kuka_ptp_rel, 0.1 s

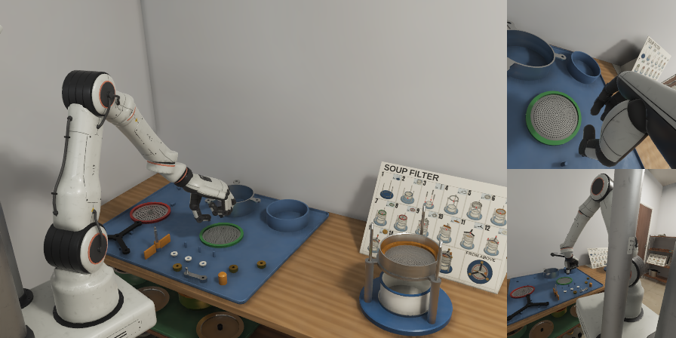R joints -25 17 124 -83 38 105, 592 134 106, 6 -4 -100, 89 -45 7, 11, tips 24 44 155, 25 90 156, 9 62 105, -14 57 94, -31 56 85. Torso joints 519. Base. Camera -419 -1119 1036, 62 66 -42, 71 -70 -4

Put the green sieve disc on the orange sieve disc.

PTP_REL {A1 -1.80, A2 2.34, A3 -1.00, A4 -1.07, A5 0.79, A6 2.58}
GRIP(10.3)
